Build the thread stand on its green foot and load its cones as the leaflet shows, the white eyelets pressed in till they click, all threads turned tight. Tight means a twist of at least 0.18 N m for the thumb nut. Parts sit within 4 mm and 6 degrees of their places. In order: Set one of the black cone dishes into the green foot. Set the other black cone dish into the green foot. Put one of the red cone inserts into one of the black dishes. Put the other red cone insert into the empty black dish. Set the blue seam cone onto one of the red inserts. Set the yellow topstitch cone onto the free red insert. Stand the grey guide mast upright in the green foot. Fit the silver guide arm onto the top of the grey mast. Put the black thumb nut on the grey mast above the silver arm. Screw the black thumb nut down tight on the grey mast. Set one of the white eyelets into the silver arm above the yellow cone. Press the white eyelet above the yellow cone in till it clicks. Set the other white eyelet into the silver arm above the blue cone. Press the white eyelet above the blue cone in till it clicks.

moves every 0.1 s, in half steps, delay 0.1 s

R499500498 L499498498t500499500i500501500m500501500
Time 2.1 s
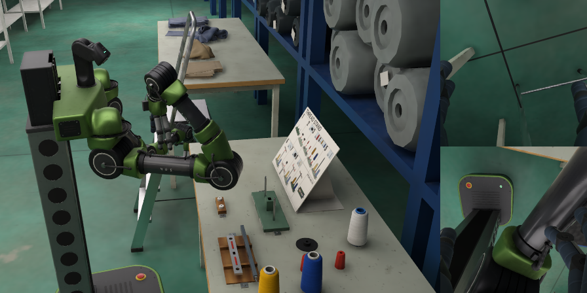C526 R446667616500600500539500408122t500425646i512574647m488555652e498683588 L452817857502600501524498597126t500575645i512426647m488426647e403757764

L500506497t500491500i500509500m500509500
L506518495500500497500t500488500i500512500m500512500
L509530489500498494500t500489500i500511500m500511500
L512538487499498493500t500489500i500511500m500511500
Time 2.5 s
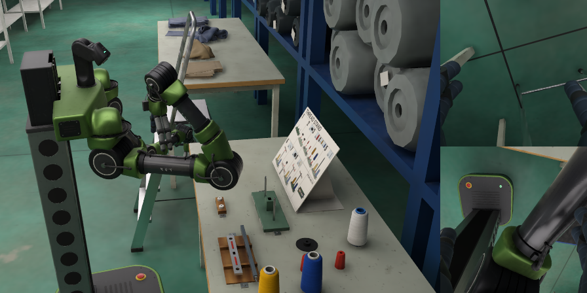C526 R446667616500600500539500408126t500425646i512574647m488573647e498683588 L452819856503600501524498597112t500565646i512436647m488436647e403757764

L512544484499498493500t500489500i500511500m500511500
L513546481501498492500t500489500i500511500m500511500
L513552475501496492500t500489500i500511500m500511500
L512556471499496490500t500489500i500511500m500511500
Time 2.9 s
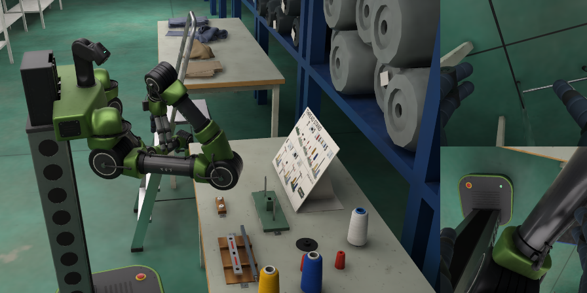C526 R446667616500600500539500408126t500425646i512574647m488574647e498683588 L455827853508600501523497597086t500552646i512449647m488449647e403758762

L511560464498494489500t500489500i500511500m500511500
L510562460497492487500t500489500i500511500m500511500
L505560448497490484500t500496499i500503499m500503499
L497554436494486481500t500484497i500513498m500513498
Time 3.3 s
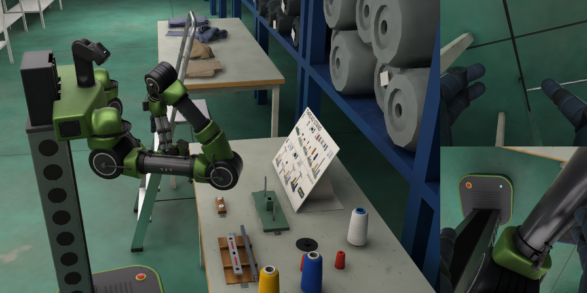C526 R446667616500600500539500408126t500425646i512574647m488574647e498683588 L457838847514599500519497598059t500539646i512462647m488462647e402760759

L486532427494480478500t500496500i500503500m500503500
L471502422493474477500t500484497i500513498m500513498
L460472421494470478500t500504501i500498501m500498501
L453450422494472481500
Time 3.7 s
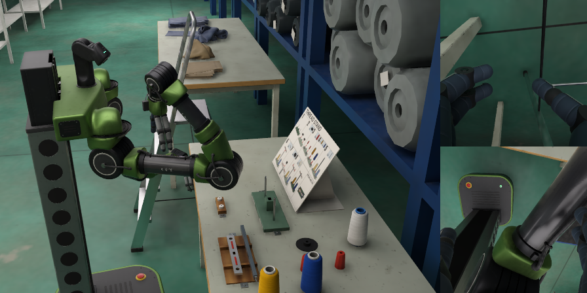C526 R446667616500600500539500408126t500425646i512574647m488574647e498683588 L454843834527596499506499600038t500527644i512471645m488471645e396767748

L448440423494474484500
L446436423492476488500
L444438421492476491500
L443438420492476494500t500501500
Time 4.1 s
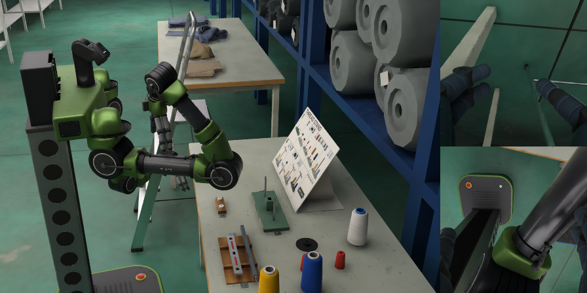C526 R446667616500600500539500408126t500425646i512574647m488574647e498683588 L445832821536593501489503599051t500534645i512467647m488467647e385773730

L446442420493474498500
L450444422494474505500
L465454435498478510500
L483466454501482513500
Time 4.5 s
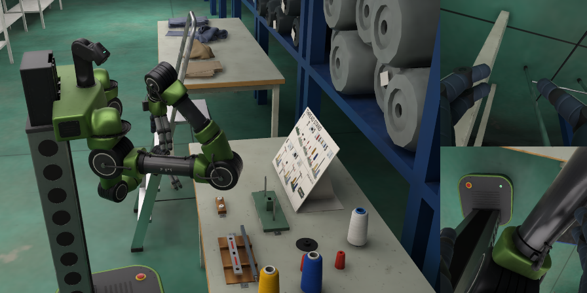C526 R446667615500600500539500408126t500425646i512574647m488574647e498683588 L436822807536593504474506596051t500535645i512466647m488466647e376775716

L495478476502488511500
hold
L500496497
hold
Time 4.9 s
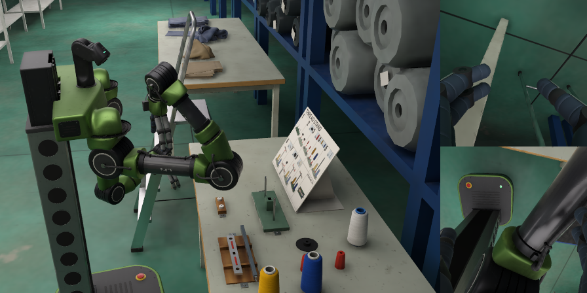C526 R446667615500600500539500408126t500425646i512574647m488574647e498683588 L434818802530595507467504594051t500535645i512466647m488466647e374775712

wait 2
R497496500 L498498501
R497488500e500490500 L498490501e501490502
R497478500e500480500 L498478501e500478500
R497466500e500468500 L500464500e500464500
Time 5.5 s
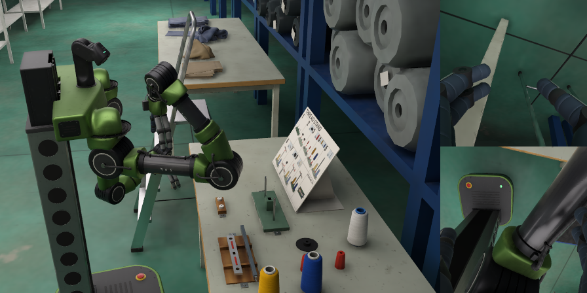C526 R446666616500600500539500408126t500425646i512574647m488574647e498682588 L434818802530595507467504594051t500535645i512466647m488466647e374774712

R497456500e501458502 L499454498e500456500
R497444500e501446502 L499444498e501452502
R497436500e501440502 L499438498e501450502
R497440500e501442502 L500442500e501450502
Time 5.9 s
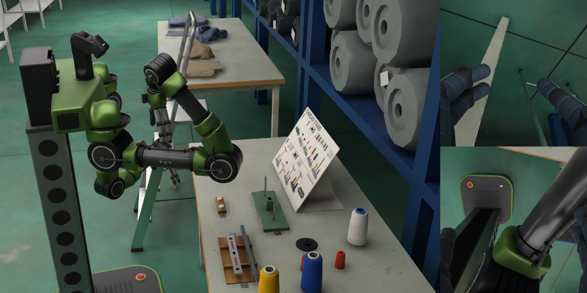C526 R446659615500600500539500408126t500425646i512574647m488574647e498675588 L434810802530595507467504594051t500535645i512466647m488466647e374767712

R497446500e501448502 L498446501e501450502
R497450500e501452502 L498450501e501450502
R497450500e501452502 L498448501e500450500
R497450500e501454502 L500450500e500450500
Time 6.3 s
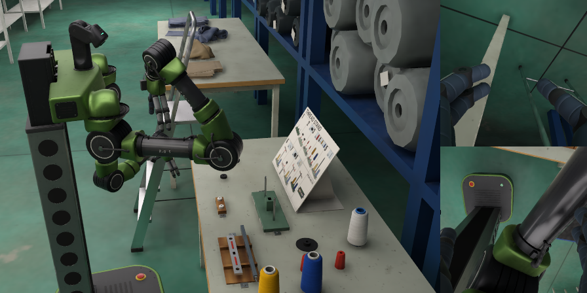C526 R446649615500600500539500408126t500425646i512574647m488574647e498665588 L434800802530595507467504594051t500535645i512466647m488466647e374758712

R497450500e501452502 L499450498e500450500
R497450500e501454502 L499452498e500450500
R497448500e501452502 L497450500e500450500
R497450500e501454502 L498450501e500450500
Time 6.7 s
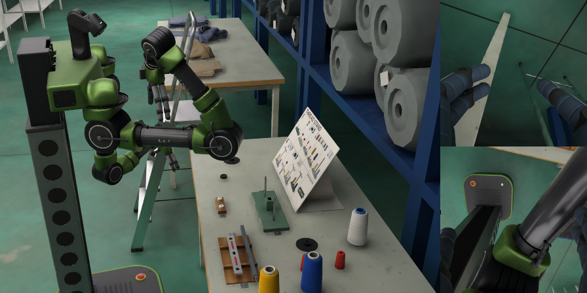C526 R446640615500600500539500408126t500425646i512574647m488574647e498656588 L435791802530595507467504594051t500535645i512466647m488466647e374749712

R497450500e501452502 L498448501e501450502
R497450500e500452503 L500448500e501450502
R497450500e500454503 L499452498e500450500
R497448500e500452503 L499450498e500450500
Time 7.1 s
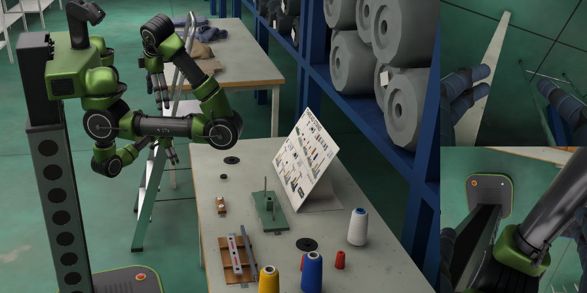C526 R446631615500600500539500408126t500425646i512574647m488574647e498647588 L435782802530595507467504594051t500535645i512466647m488466647e374740712

R497450500e501454502 L497450500e500450500
R497450500e501452502 L498448501e501450502
R497452500e501454502 L498450501e501450502
R497450500e500452503 L500450500e501450502
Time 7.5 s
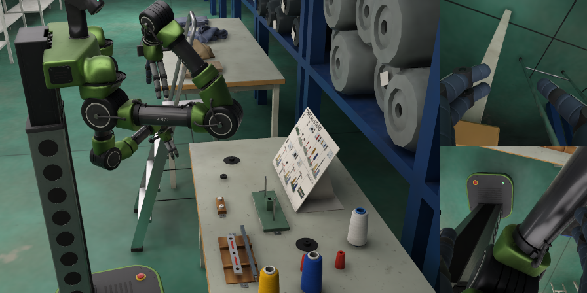C526 R446622615500600500539500408126t500425646i512574647m488574647e498638588 L434774802530595507467504594051t500535645i512466647m488466647e374732712

R497450500e500452503 L499450498e500450500
R497454500e500456503 L499454498e500450500
R497462500e500466503 L497464500e499450498
R497474500 L498476501e500464500
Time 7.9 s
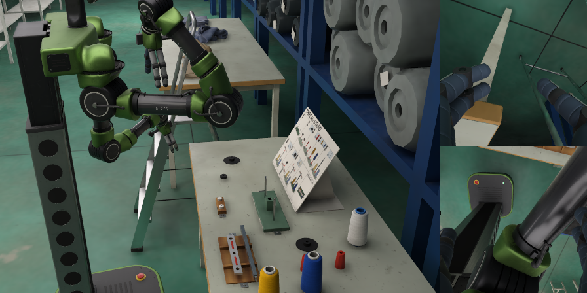C526 R446614615500600500539500408126t500425646i512574647m488574647e498629588 L435765802530595507467504594051t500535645i512466647m488466647e374723712

hold
hold
hold
R502502499502494520500t500505500i500495500m500495500 L496492493499492496500
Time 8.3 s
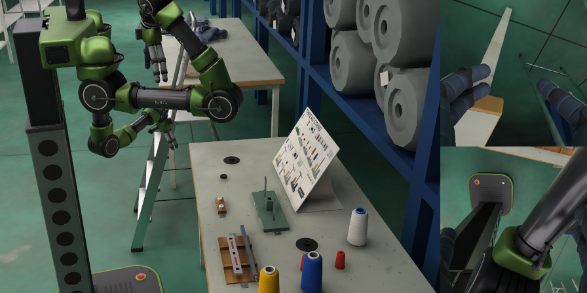C526 R446611615500600500539500408126t500425646i512574647m488574647e498627588 L435762802530595507467504594051t500535645i512466647m488466647e374718712

R503508497505490539500t500512500i500488500m500488500 L495488486498484491500
R507512496506484556500t500511500i500489500m500489500 L496482477497474487500
R512512495507482563500t500511499i500490499m500490499 L498476473495468483500
R516514494507480571500t500511499i500490499m500490499 L502470469493460477500
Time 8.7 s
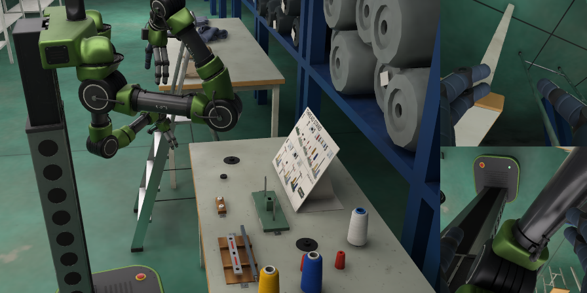C526 R446612615481598502543510410110t500435646i512563647m488563647e498637591 L434761800533594508459506591051t500535645i512466647m488466647e372718710

R519516494506478577500t500511500i500489500m500489500 L505468466492456473500
R522518494506476580500t500512500i500488500m500488500 L512464468491454468500
R524520495506474583500t500513500i500487500m500487500 L517464471489454467500
R527520495506474583500t500512500i500488500m500488500 L524464473488454465500
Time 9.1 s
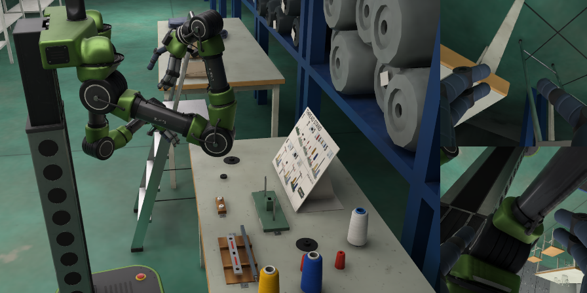C526 R449614614439579501544535417084t500449646i512550647m488550647e492662598 L436755795545588514439518577051t500535645i512466647m488466647e369717706

R532520494504476584500t500512500i500488500m500488500 L527466476487454467500
R534520494504476584500i500494500m500494500 L531468478485456465500
R537522491504476584500t500502500 L535468480482458465500
R543524492503474582500t500506499i500495499m500495499 L538470480482460465500
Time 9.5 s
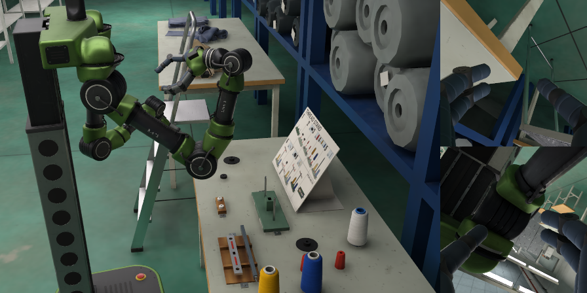C526 R454617613408539492531558425056t500463646i512537647m488537647e478685606 L441749791557579523426538556051t500535645i512466647m488466647e367717705

R547526490502474584500t500518496i500486498m500486498 L542470482480460465500
R555528489502474584500t500505500i500496500m500496500 L545472482478460466500
R559530488502474584500t500495501i500503501m500503501 L548474482477460467500
R566534487502474584500i500506501m500506501 L548476482475462469500
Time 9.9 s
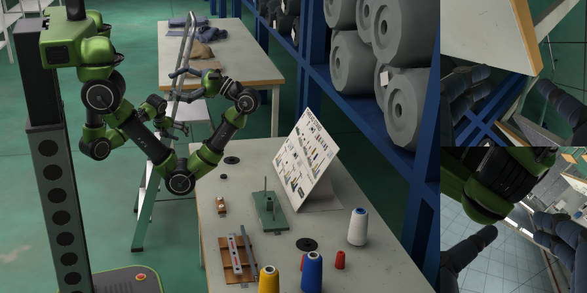C526 R462620611403489477508571430036t500475644i512528645m488528645e459702610 L449744787566569529425559531051t500535645i512466647m488466647e366717706

R572538488503474582500 L551478482472464468500
R578544485503474582500 L551482482471464470500
R585550484503474582500 L554484482469464474500
R590558482504472584500 L554488479468464475500
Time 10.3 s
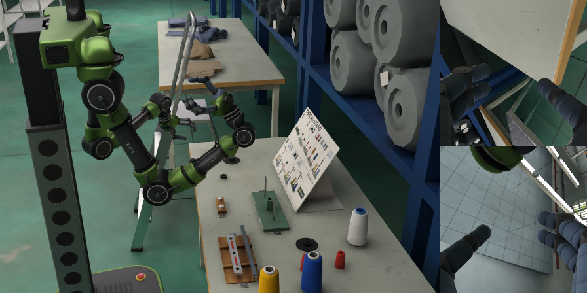C526 R476626608426444462483570431051t500466645i512534646m488534646e439712612 L458740784571561535434575503051t500535645i512466647m488466647e368718709

R596566482506472583500 L555488478466466477500
R600574481509470583500 L555490478466466479500
R603582481510470581500 L555492478463468482500
R608592480512470583500 L554494477463468485500
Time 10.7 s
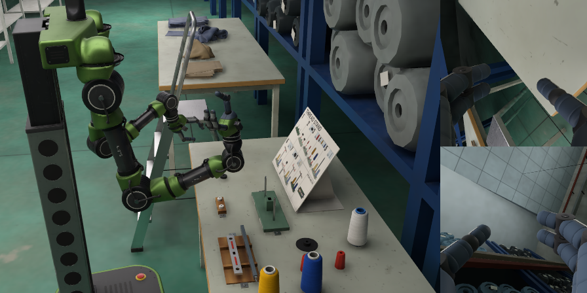C526 R494636604470419450462558428051t500465645i512534646m488534646e422717611 L468738780571559539448581474051t500535645i512466647m488466647e373718713

R609600479514470583500 L554496477461468486500
R609610479519470582500 L553498475462468490500
R609616479523472581500 L551498474461468492500
R608624480527472580500 L553500472461468495500
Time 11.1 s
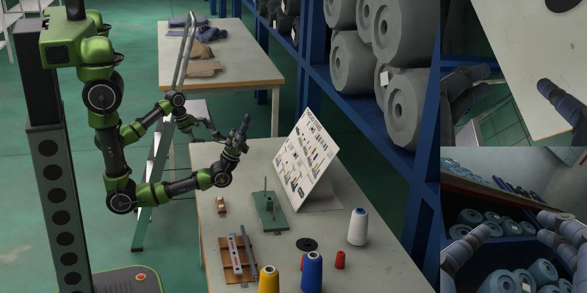C526 R515654600521421442450542424051t500465645i512534646m488534646e409718610 L478737776568562539462575446051t500535645i512466647m488466647e379718718

R605628483530472580500 L550500472460466497500
R602632485533472577500 L549502471460466500500
R593626488533474574500 L544502472463468503500
R573602492530480562500 L536502477470474502500
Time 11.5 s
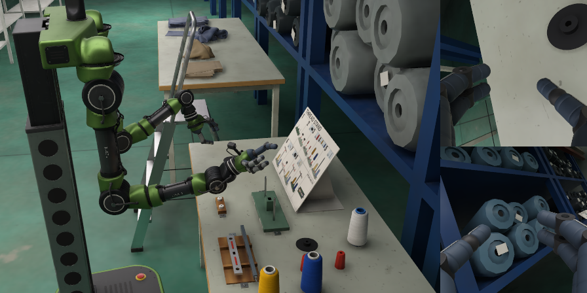C526 R535678597563453438445530422051t500465645i512534646m488534646e405718610 L487738771561570537477560423051t500535645i512466647m488466647e387717722

R551574495524486546500 L525500483479482503500
R537554497519490534500 L516500488484486503500
R531546496518492530500 L515500490484488503500
R530548498518492530500 L514502488484486503500
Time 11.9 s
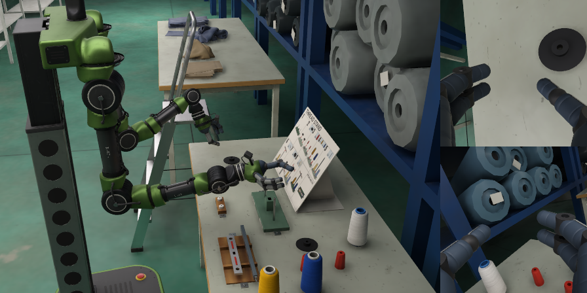C526 R547695596579485440445525421051t500465645i512534646m488534646e408718610 L492738768555577533487547413051t500535645i512466647m488466647e393716725

R543564500524490543500 L521502484478480506500
R555586502533486559500 L527502479472472511500
R562598504539486569500 L533502477467466513500
R561598505543484574500 L533502474466464516500
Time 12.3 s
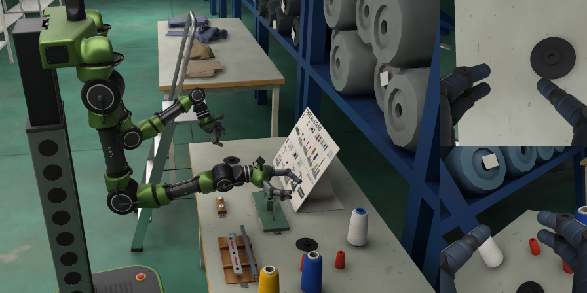C526 R555707596583514445444523421051t500465645i512534646m488534646e414718610 L496739765547583529496535406051t500535645i512466647m488466647e398715727

R556586507543486577500 L531502475468462518500
R549574505543486577500 L529500475469460519500
R538560501540488579500 L526500478469460522500
R530548498539488581500 L521500479469458522500
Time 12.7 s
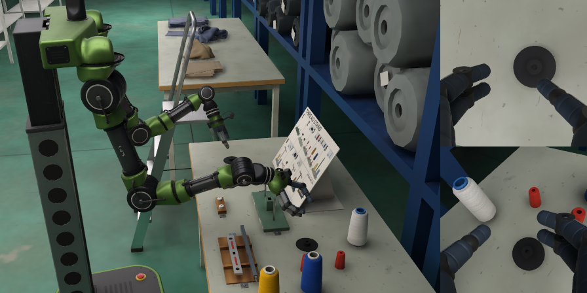C526 R565725597569561462441518421051t500465645i512534646m488534646e432715608 L501740760532593521516516403051t500535645i512466647m488466647e406712730

R520534493537488582500 L518498481470456524500
R512524489536488580500 L517498486473456524500
R501512492532488573500 L514498488477460523500
R492504491527490564500 L511498491482464521500
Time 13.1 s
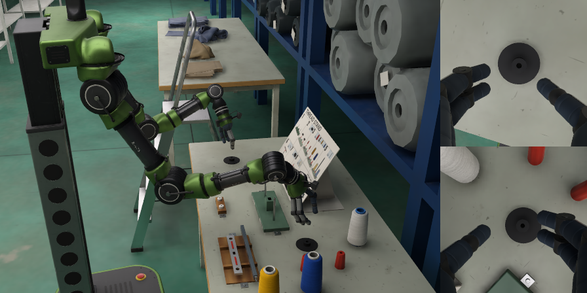C526 R569733597532593485441507420051t500465645i512534646m488534646e457703603 L505740756513599509540503408051t500535645i512466647m488466647e414708733

R488498495520492547500 L508498493486472515500
R489496496512496529500 L503498497489478512500
R492496499506498513500 L502498499
hold
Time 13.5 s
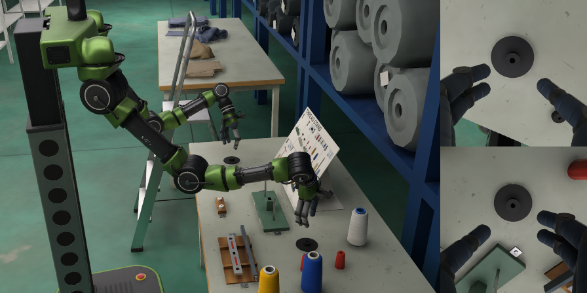C526 R568734596502600499444500417051t500465645i512534646m488534646e472691598 L506740755501600501557500418051t500535645i512466647m488466647e419706735

hold
L497498500500500500500
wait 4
R496498501 L496498501
hold
hold
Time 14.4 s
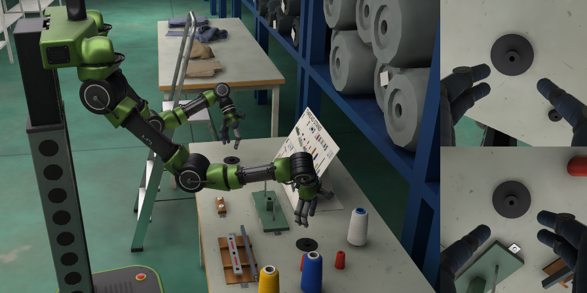C526 R567734596500600500444500417051t500465645i512534646m488534646e473690597 L506740755499600500559500419051t500535645i512466647m488466647e420705735

hold
L500520503
L504542505
L505558506
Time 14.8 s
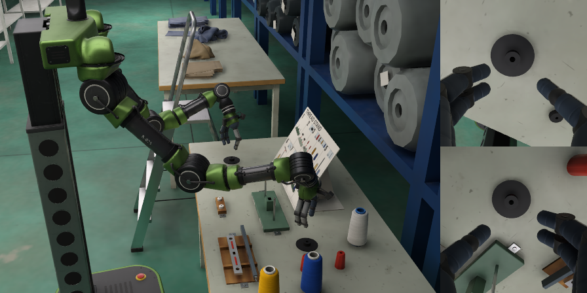C526 R567734596500600500444500417051t500465645i512534646m488534646e472690597 L507742755500600500559500419051t500535645i512466647m488466647e419706735

L505556506502500499500
L501538504
hold
hold
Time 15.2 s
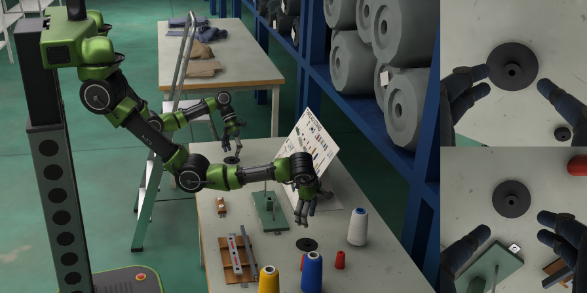C526 R567734596500600500444500417051t500465645i512534646m488534646e472690597 L508751756500600500558501419051t500535645i512466647m488466647e419706735

hold
L497512500499498498500t500496500i500504500m500504500
L498524501t500495500i500505500m500505500
L497532500t500495500i500505500m500505500
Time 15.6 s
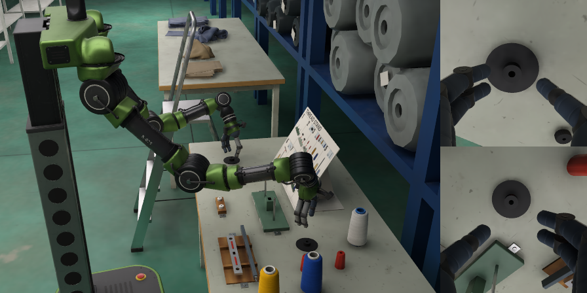C526 R567734596500600500444500417051t500465645i512534646m488534646e472690597 L508752756500600500559500419048t500533645i512468647m488468647e419706735

L498530501t500495500i500505500m500505500
L497524500t500495500i500505500m500505500
L497514500t500495500i500506500m500506500
Lt500495500i500505500m500505500
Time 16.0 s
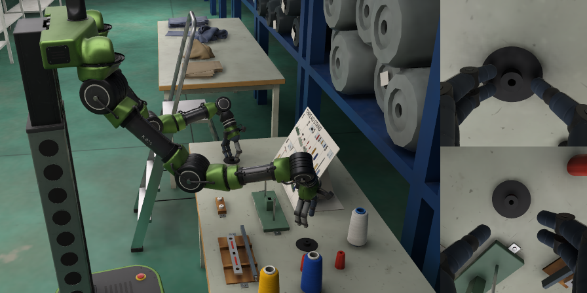C526 R567734596500600500444500417051t500465645i512534646m488534646e472690597 L507757756500600500559500419036t500527645i512474647m488474647e418706735

Lt500495500i500505500m500505500
L500500500t500495500i500505500m500505500
Lt500495500i500505500m500505500
Lt500495500i500506500m500506500
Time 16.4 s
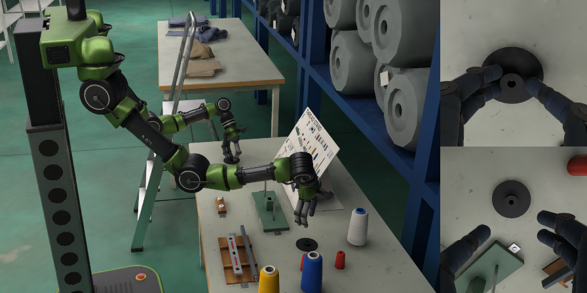C526 R567734596500600500444500417051t500465645i512534646m488534646e472690597 L508758756500600500559500419024t500521645i512480647m488480647e418706735

Lt500495500i500506500m500506500
Lt500498500i500506500m500503500
Lt500501500i500506500m500500499
Lt500496499i500502499m500504499
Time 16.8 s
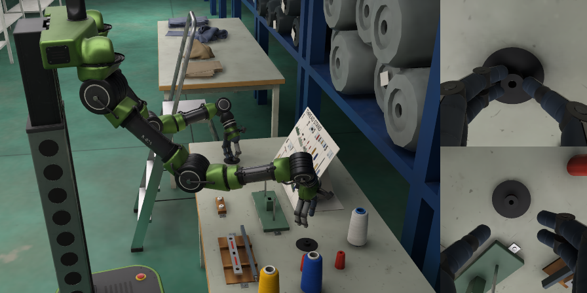C526 R567734596500600500444500417051t500465645i512534646m488534646e472690597 L508758756500600500559500419017t500518646i512485647m488483647e418706735

L499494498t500491497i500504498m500507498
L504476480500502500500t500490497m500507498
L513454457500504500500t500491497i500505498m500508498
L523440426500504500500i500506497
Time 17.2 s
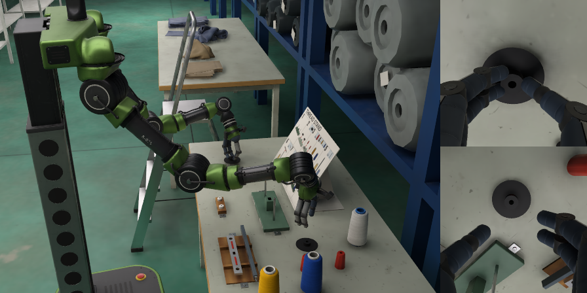C526 R567734596500600500444500417051t500465645i512534646m488534646e472690597 L508756754500600500559500419015t500517646i512486647m488484647e418706734

L532436403500506500500m500508497
L537438388500506500500i500506498
L540442382499506498500
L542446381497506500500t500491497m500508497
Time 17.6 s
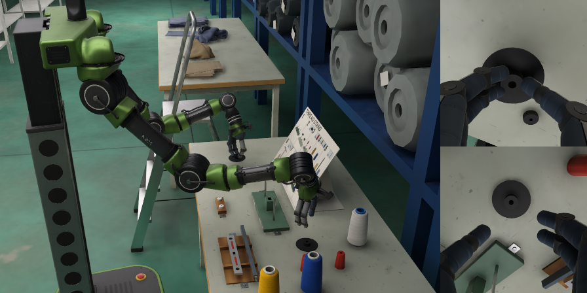C526 R567734596500600500444500417051t500465645i512534646m488534646e472690597 L514745737500600500556500417015t500517646i512486646m488484647e421706729

L543448382499506498500m500509497
L542450381500506500500
L542452381500506500500t500490496
L542454381497506500500i500507497
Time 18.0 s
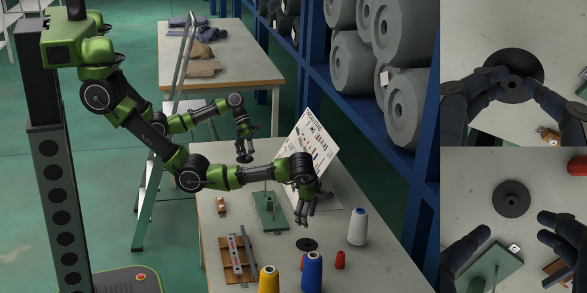C526 R567734596500600500444500417051t500465645i512534646m488534646e472690597 L522736716500600500553500415015t500517645i512486647m488484647e428703722

L543454380499506498500
L543456380499506498500
L542460378499506498500m500510496
L542466378499506498500t500490496
